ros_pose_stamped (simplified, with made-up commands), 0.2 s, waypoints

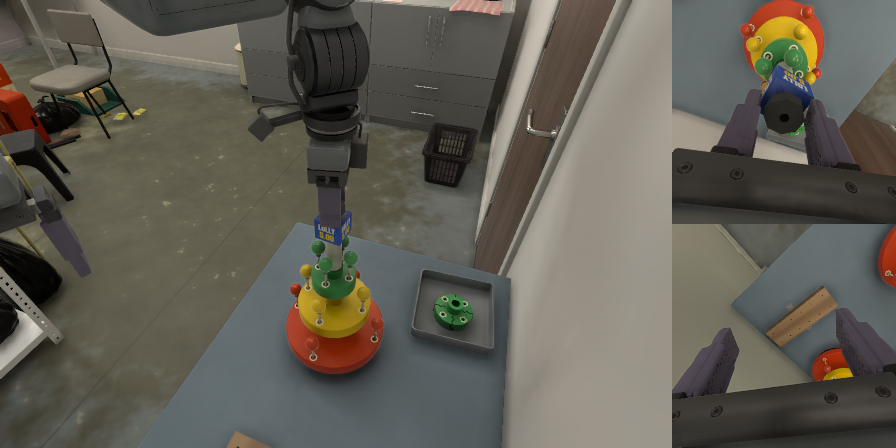R 376 -380 1149, 0 0 -100, 0 100 0, 94. L 408 -24 1087, 0 0 -100, -71 71 0, 44. Base. Camera 744 -276 1429, -59 45 -67, 61 79 -1
right_pose: {position: {x: 0.3760, y: -0.3799, z: 1.1490}, orientation: {x: 0.000, y: -1.000, z: 0.000, w: 0.000}}
right_gripper: {position: 0.0940}
left_pose: {position: {x: 0.4075, y: -0.0243, z: 1.0872}, orientation: {x: 0.383, y: -0.924, z: -0.001, w: 0.001}}
left_gripper: {position: 0.0435}
base: {forward: 0.0000, left: 0.0000, turn_left: 0.000}

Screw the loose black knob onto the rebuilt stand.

left_pose: {position: {x: 0.4073, y: -0.0243, z: 1.0872}, orientation: {x: 0.577, y: -0.817, z: 0.000, w: 0.001}}
base: {forward: -0.0003, left: 0.0000, turn_left: 0.000}
